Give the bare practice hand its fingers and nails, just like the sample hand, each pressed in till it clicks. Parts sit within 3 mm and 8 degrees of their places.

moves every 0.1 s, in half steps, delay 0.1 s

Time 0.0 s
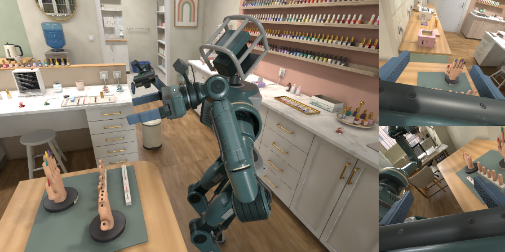C527 R450579498518519404405530488110e486622578 L466553372404523486486502599110e543604348

hold
B500500503
B500498509
B501496519
B502494529
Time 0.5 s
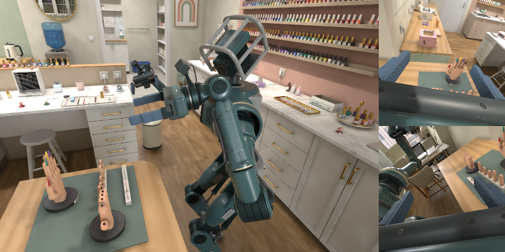C527 R450579496520519404405530486110e485622577 L468554371404523484484502599110e544604348

B502493538
B503492546
B503490554
B504488561
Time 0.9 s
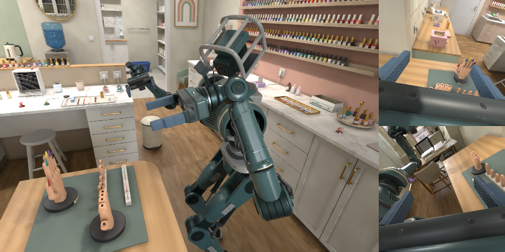C527 R448579486531519407408530475110e474622572 L481553364406523473473502596110e557604350

B504487567
B504487573
B504486577
B505486580
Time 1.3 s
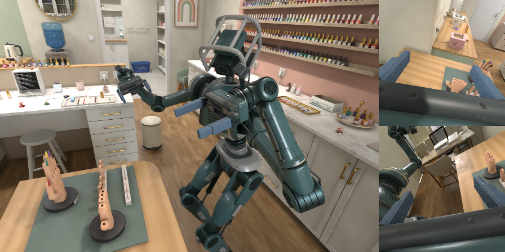C527 R447579469550519415415530457110e456622559 L504553356414523455454502589110e581604357

B505485582
B505485584
B505484583
B505485580
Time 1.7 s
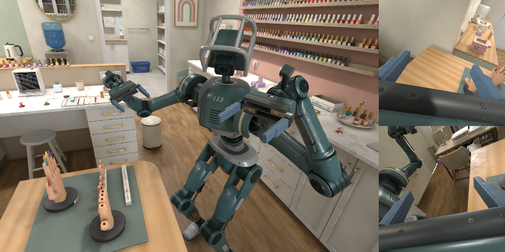C527 R451579449569519430428530437110e438622538 L533553353427523435434502575110e608604372

B505485579
B505486576
B505487571
B504488565
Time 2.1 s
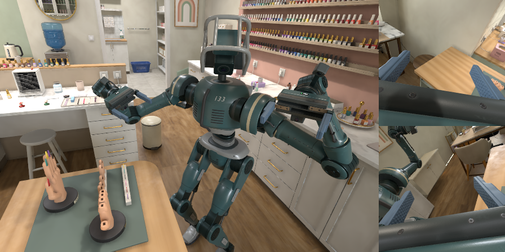C527 R458579431583519447444530423110e426622515 L561553356444523420418502558110e629604393

B503489559
B503491550
B502493542
B502494534
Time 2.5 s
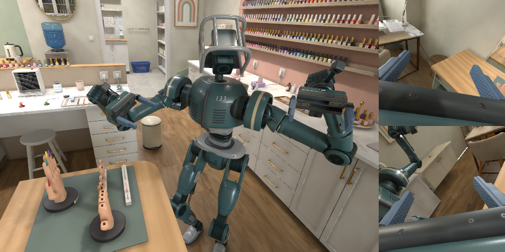C527 R467579419590519462457530414110e420622495 L580553363458523412410502544110e641604411

B501495524
B501497514
hold
hold
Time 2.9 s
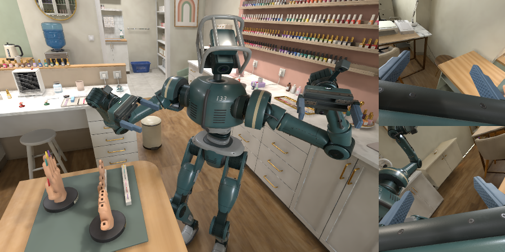C527 R470579415593519468463530412110e419622486 L587553366464523410407502538110e646604420

hold
hold
R482516499505506509460
R463532497511514519460
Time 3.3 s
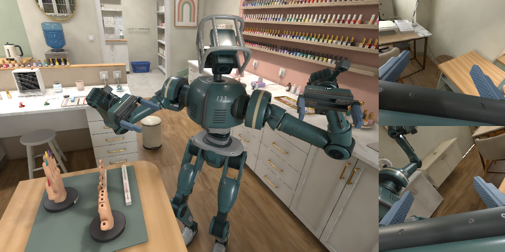C527 R470579415592520467462530412110e419622486 L587553366464523410407502538110e646604420

R451544497514518524460
R447548497516518526460
R445548496516520526460
R445548496516520526460
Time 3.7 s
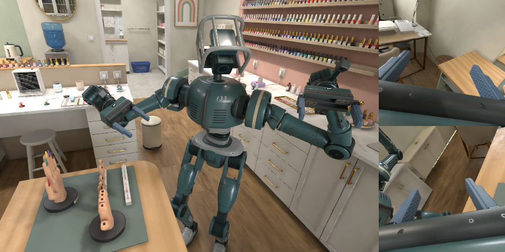C527 R459589414582539459446530421078e415618492 L587553366464523410407502538110e646604420

R445550498516520528461
R443550498516520528500
R443550498514520528500
R445550498514520528500
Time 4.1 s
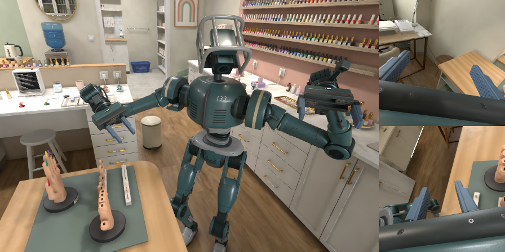C527 R448599414566559454430526434042e411614498 L587553366464523410407502538110e646604420

R447550499516520528500
R446550502516520528500
R445550500516520526500
R445550500516520526500
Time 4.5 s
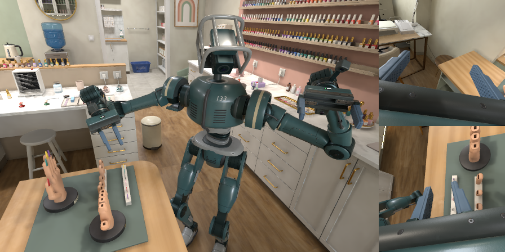C527 R436610414545576453417517447034e409611502 L587553366464523410407502538110e646604420

R448550501516520528500
R448552501514520528500
R448554501514518524500
R452552501511514519500
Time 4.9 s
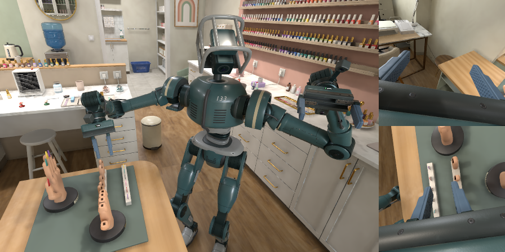C527 R425621414523588457408505461034e408609503 L587553366464523410407502538110e646604420

R462544501508508511500
R472536500503504506500
R486520500
R494506501
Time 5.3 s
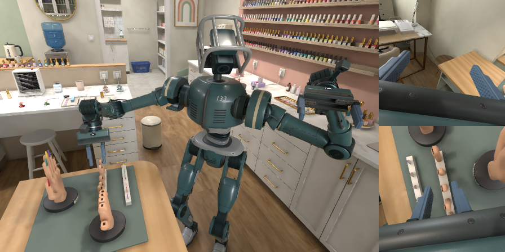C527 R417630414514591461406500467034e408610505 L587553366464523410407502538110e646604420

hold
hold
R504524501
R507550503
R505572503
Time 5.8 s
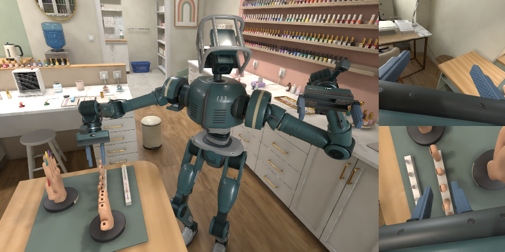C527 R417632414514591460406500467034e409611506 L587553366464523410407502538110e646604420

R502578502500498500500
R502570502
R502554502
R500532500
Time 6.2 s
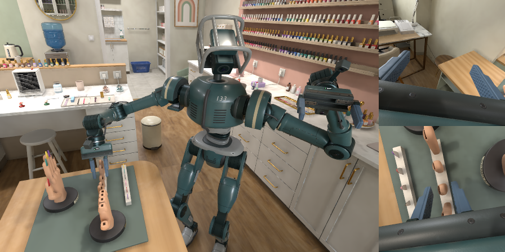C527 R418647415514591460406500466034e410616509 L587553366464523410407502538110e646604420

R500514500
hold
hold
R500498500500500500466
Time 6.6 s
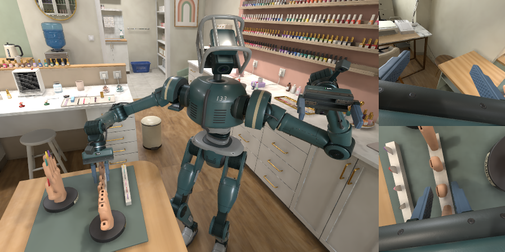C527 R418651415514591460406500466034e410617510 L587553366464523410407502538110e646604420

hold
hold
hold
hold
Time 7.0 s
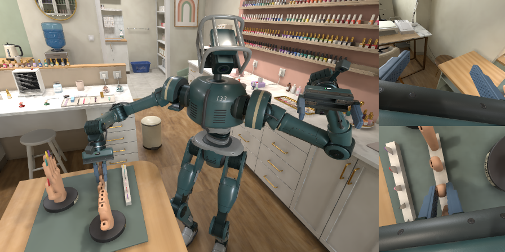C527 R418651415514591461406500466017e410617510 L587553366464523410407502538110e646604420

hold
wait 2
R500476500
R502448498
R506420485
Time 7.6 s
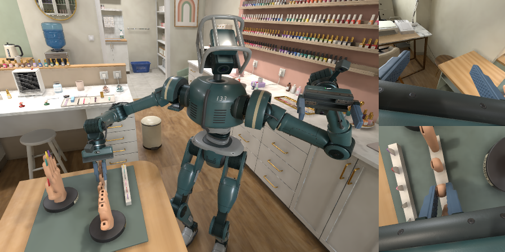C527 R418648415514591460406500466016e410616510 L586553366464523410407502538110e646604420

R514408468
R523408450
R529420435
R533430423
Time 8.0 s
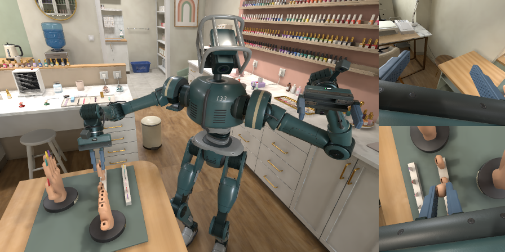C527 R422629407514591461406500466016e410611500 L587553366464523410407502538110e646604420

R536440414
R540450410
R543460407
R543470403
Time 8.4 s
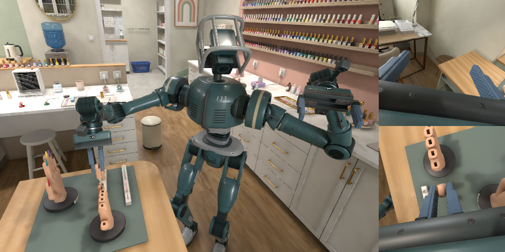C527 R429617389514591461406500466016e416603479 L587553366464523410407502538110e646604420

R542478401
R539490408
R537496416498500498500
R527502436
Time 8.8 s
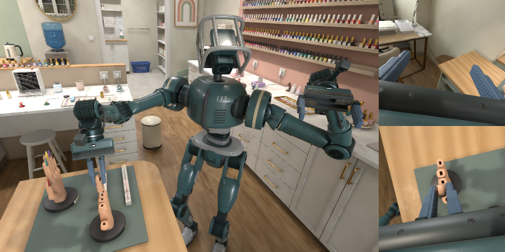C527 R438613369514591461406500466016e429594461 L587553366464523410407502538110e646604420

R518504457
R507504479
R501502494
hold
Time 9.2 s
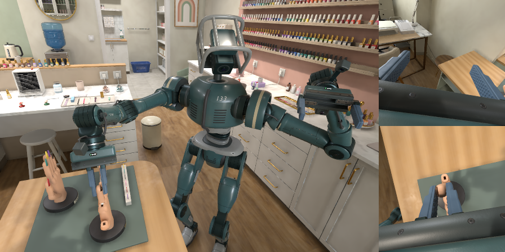C527 R442613361515591461406500466016e437590453 L587554366464523410407502538110e646604420

hold
R503506481
R507514465
R510532468
R505550481500500502500
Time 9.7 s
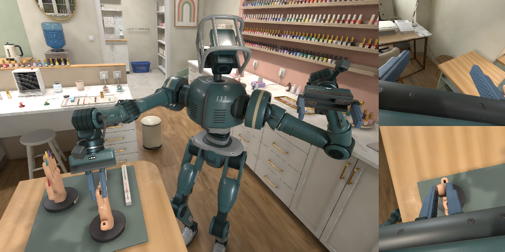C527 R442615357515591461406501466016e442588450 L586553366464523410407502538110e646604420

R499556492
R500546498
R500532500
R500520500
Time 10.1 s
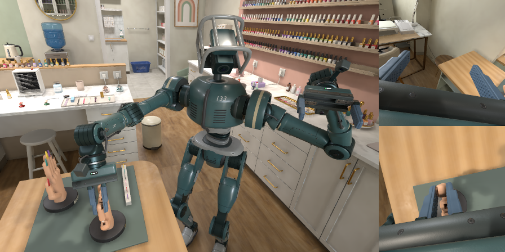C527 R443625355514591461406500466016e443592449 L586553366464523410407502538110e646604420

R500516500
R500516500
R500520500
R500522500
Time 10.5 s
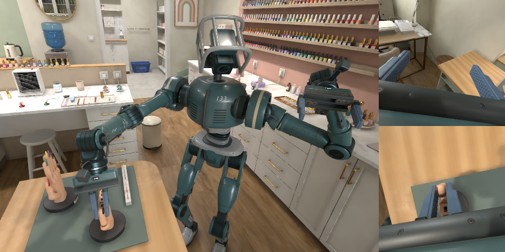C527 R443629355514591461406500466016e443594450 L587553366464523410407502538110e646604420

R500524500
R498534500
R498540500
R498546500
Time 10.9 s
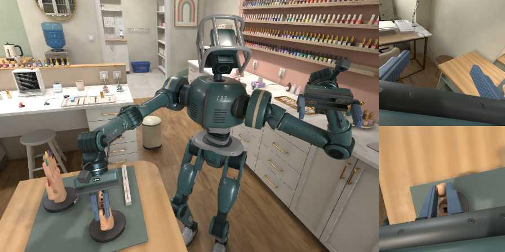C527 R443630355514590459406499465016e442596450 L587553366464522410407502538110e646604420

R498546500
hold
R498546500
hold
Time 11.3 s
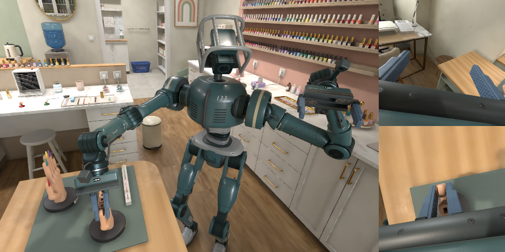C527 R443630355514589458406499465016e442597451 L587553367464522410407502538110e646604420

R498542500
R498528500
R498512500
R498502500
R498498500
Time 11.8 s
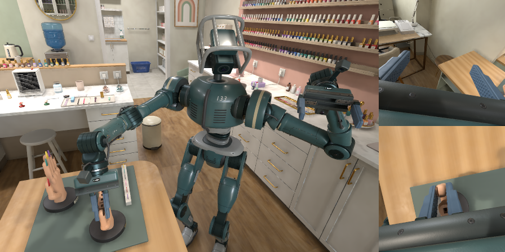C527 R443630355515590459406500465016e442596451 L587554366464523410407502538110e646604420

R498496500
hold
hold
R500496500500500500518
hold
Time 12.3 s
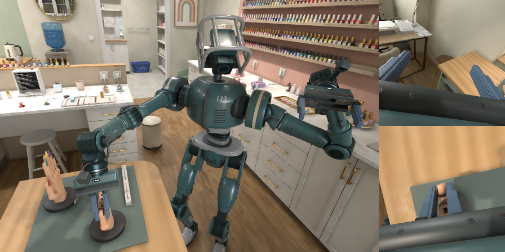C527 R443630355514591460406500466016e442595450 L587553366464523410407502538110e646604420

R498496500502500500500
hold
hold
hold
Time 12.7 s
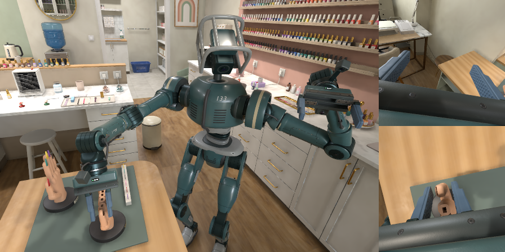C527 R443630355514591461406500466034e443595450 L587553366464523410407502538110e646604420

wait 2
R499480510498500500500e487510510
R497456525496500499484
R496432541493500497500
R499424553493500497500
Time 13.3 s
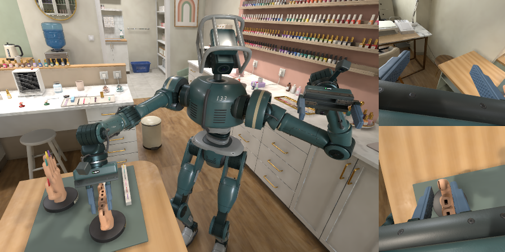C527 R443624358515590459406500466027e440596452 L587553366464523410407502538110e646604420

R503434566493500497500
R503458578493500497500
R503496589493500497500
R503526591493500497500
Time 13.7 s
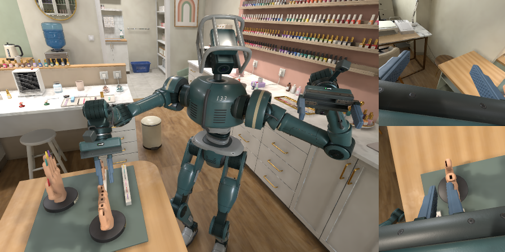C527 R443612373516587454406500466018e428598462 L587553366464523410407502538110e646604420

R504554586493500497500
R503570580493500497500
R504580572493500495500
R503586566493498495500
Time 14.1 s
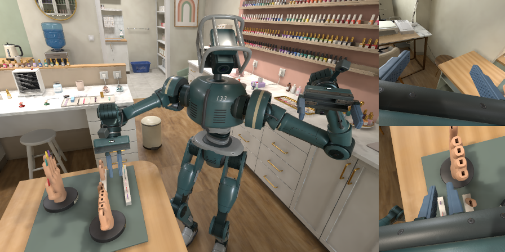C527 R444623391518584449406499466018e417611480 L587553366464523410407502538110e646604420

R503588562493498497500
R502584556494500499500
R500568544
R501554532500500498500
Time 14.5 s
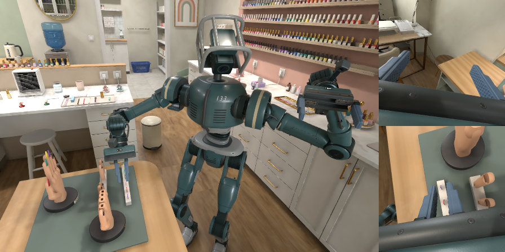C527 R444641404519581445406499466018e414621500 L587553366464523410407502538110e646604420

R501536520
R500524514
hold
R500504502
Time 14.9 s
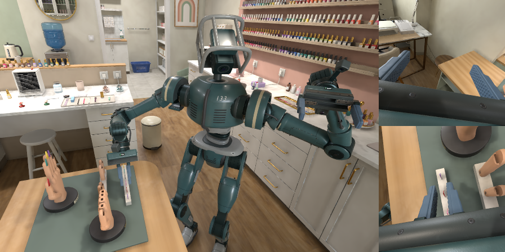C527 R445648408520581445406500466018e414623508 L587553366464523410407502538110e646604420

hold
hold
R500518500
R500532500
R500528500
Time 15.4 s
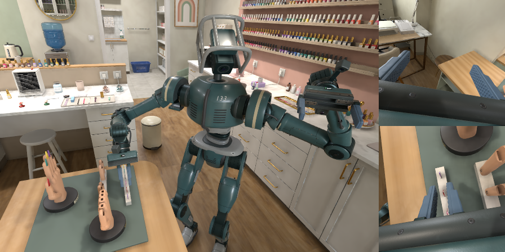C527 R445650408520581445406500466018e414624508 L587553366464523410407502538110e646604420

R500512498
hold
R500500500
R500500500500500500482
hold
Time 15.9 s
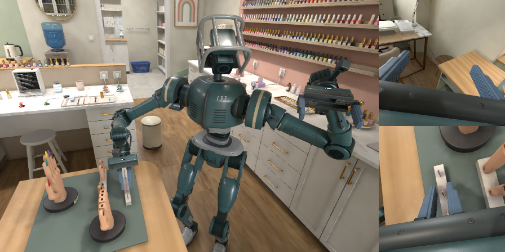C527 R445653407520581445406500466018e414625509 L587553366464523410407502538110e646604420

R500500500
hold
hold
hold
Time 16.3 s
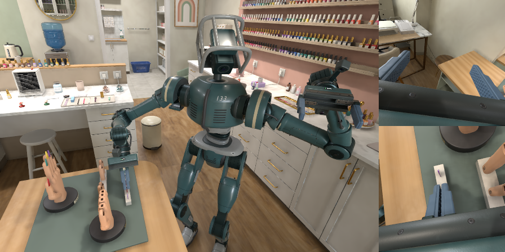C527 R445653408520581445406500466002e414625509 L587553366464523410407502538110e646604420

R500480500
R500460498
R498448486
R498444470
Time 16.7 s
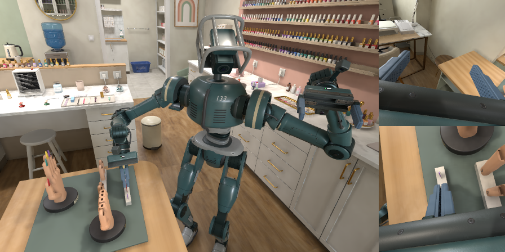C527 R444649407520581445406500466001e414624508 L587553366464523410407502538110e646604420

R497436448
R496426432
R497422420
R494424418
